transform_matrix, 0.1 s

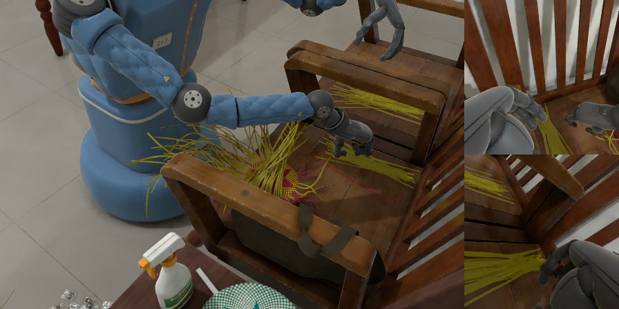R 765 103 92, 12 3 -99, 70 70 11, 16, tips 17 21 108, 25 63 109, 6 44 75, -13 40 67. L 690 252 320, -19 -52 -83, -96 -6 26, 60, tips 17 -9 124, 27 -85 125, 6 -85 125, -16 -85 121. Camera 991 -699 859, -45 55 -71, 78 63 0
right matrix: -0.700 0.703 0.121 0.765 0.711 0.703 0.028 0.103 -0.066 0.106 -0.992 0.092; gripper: 0.016; thumb: 0.017 0.021 0.108; index: 0.025 0.063 0.109; middle: 0.006 0.044 0.075; ring: -0.013 0.040 0.067
left matrix: 0.188 -0.963 -0.195 0.690 -0.854 -0.063 -0.516 0.252 0.485 0.263 -0.834 0.320; gripper: 0.060; thumb: 0.017 -0.009 0.124; index: 0.027 -0.085 0.125; middle: 0.006 -0.085 0.125; ring: -0.016 -0.085 0.121

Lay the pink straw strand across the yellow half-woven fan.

right matrix: -0.695 0.711 0.108 0.760 0.717 0.697 0.027 0.104 -0.056 0.097 -0.994 0.049; gripper: 0.006; thumb: 0.017 0.030 0.107; index: 0.025 0.059 0.108; middle: 0.006 0.044 0.076
left matrix: 0.188 -0.963 -0.195 0.690 -0.854 -0.062 -0.517 0.252 0.485 0.264 -0.834 0.320; ring: -0.016 -0.086 0.121
